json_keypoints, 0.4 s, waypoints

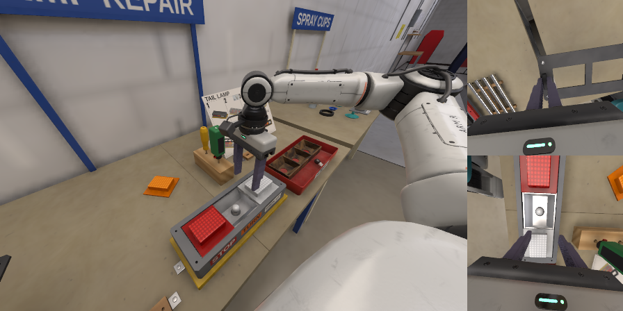R 398 -274 129, 0 3 -100, 100 4 1, 72. L 395 548 205, 0 0 -100, -5 -100 0, 11. Base. Camera 141 -49 474, 65 -45 -61, -57 -82 0
{"right": {"points": [397.9, -278.3, 249.2, 352.4, -276.1, 129.0, 444.3, -272.3, 129.5]}, "left": {"points": [395.5, 547.8, 324.6, 394.5, 532.1, 204.7, 395.9, 563.2, 204.6]}, "base": [0.0, 0.0, 0.000]}

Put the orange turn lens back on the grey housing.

{"right": {"points": [477.8, -169.5, 234.3, 438.6, -141.4, 115.2, 526.5, -168.4, 115.4]}, "left": {"points": [395.4, 548.5, 325.0, 394.6, 537.5, 205.1, 395.5, 557.4, 205.0]}, "base": [0.2, -0.1, 0.000]}
